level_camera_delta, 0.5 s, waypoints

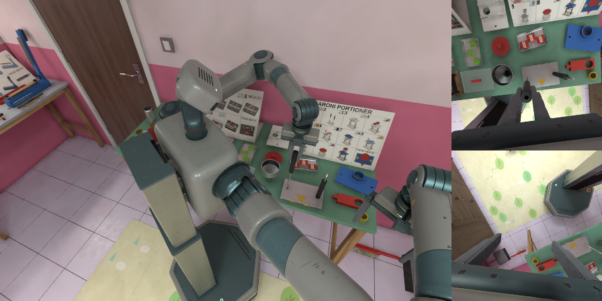R 391 670 266, 0 100 0, -56 0 83, 128. L 238 736 636, 2 100 7, 93 0 -37, 21. Base. Camera 987, -5 73 69, 100 7 0

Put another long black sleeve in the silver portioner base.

R500500500500500500500 L500607500500500500479 B500500500
